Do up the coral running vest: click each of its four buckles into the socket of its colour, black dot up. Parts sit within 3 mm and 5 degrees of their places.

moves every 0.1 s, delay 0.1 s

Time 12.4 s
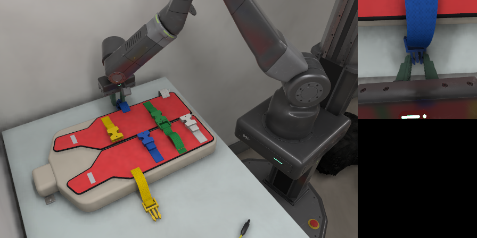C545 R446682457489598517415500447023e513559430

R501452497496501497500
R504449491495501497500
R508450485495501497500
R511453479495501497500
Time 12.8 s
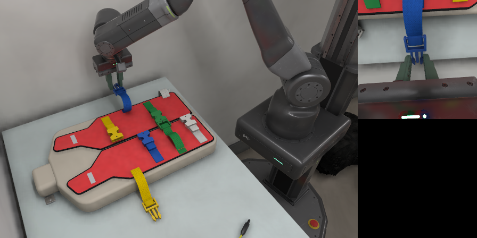C545 R447662455493599510414499448023e523551431

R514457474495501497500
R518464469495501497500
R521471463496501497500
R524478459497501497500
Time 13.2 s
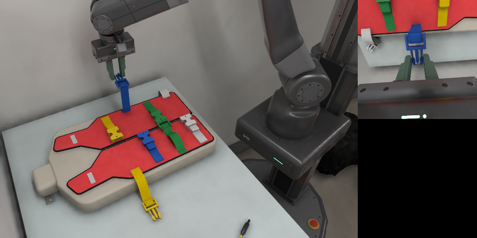C545 R454645442497600503414499449023e534543428

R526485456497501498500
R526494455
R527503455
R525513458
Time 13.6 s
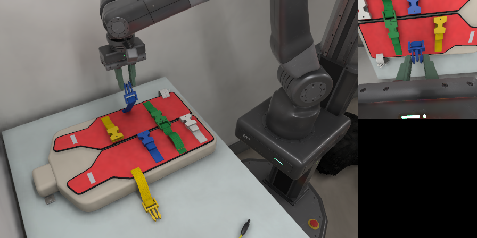C545 R464640423499600501413500451023e545538422

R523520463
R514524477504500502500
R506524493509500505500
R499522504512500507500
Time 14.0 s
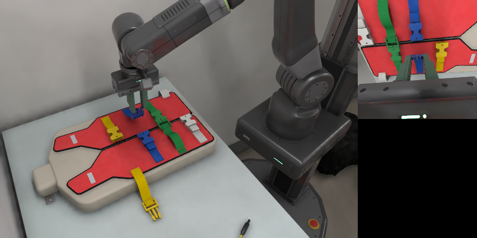C545 R472650410497600506413500451023e548537416

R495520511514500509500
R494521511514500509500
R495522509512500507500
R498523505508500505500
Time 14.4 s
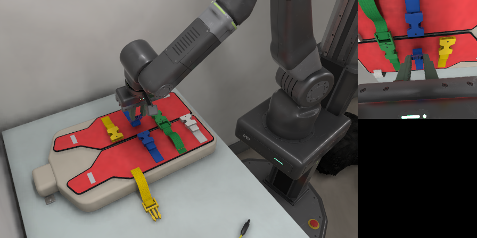C545 R469659414486596526413500451023e544540411

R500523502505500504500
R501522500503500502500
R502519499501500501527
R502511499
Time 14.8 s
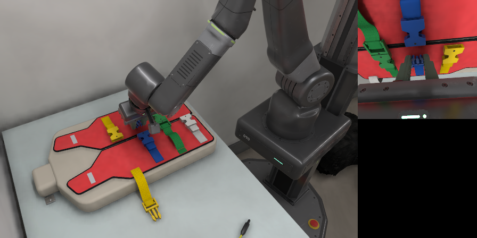C545 R469669414482593533413500451023e538544406

hold
hold
R501500501
hold
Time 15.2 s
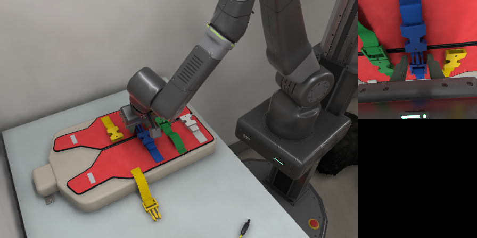C545 R469671414481593533413500451048e536545405

hold
hold
R498497505498499499500
R495496510496499497500
R494496512496499497500
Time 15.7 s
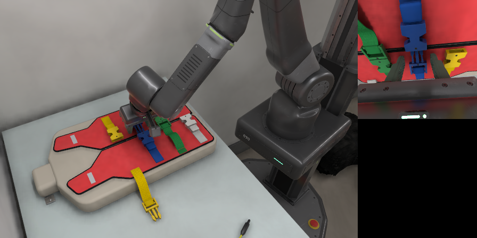C545 R469671415482593531413500450050e536545406

R494497510496499497500
R497498506
hold
hold
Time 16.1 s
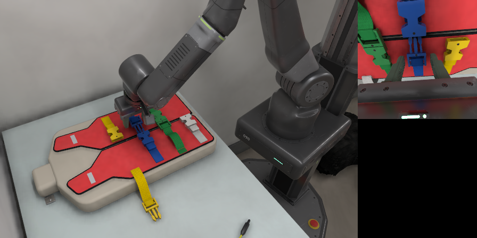C545 R466670419485595526414500449050e535545410

R501499500500500500460
R501499501500500500460
R501499501500500500460
hold
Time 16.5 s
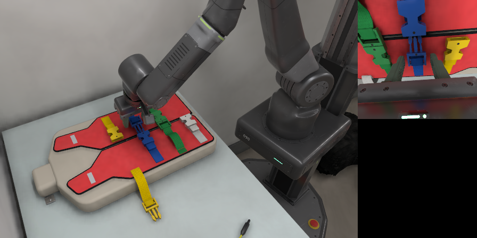C545 R466670419485595526414501449050e535545410

hold
R501499500500500501465
hold
hold
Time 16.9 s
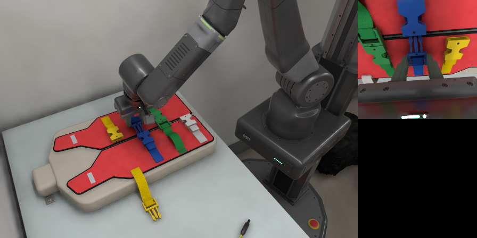C545 R466670419485595526414500449035e535545410

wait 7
R501501500495501497500
R501502501490501494500
R501502501488501493500
R502502501488500493500
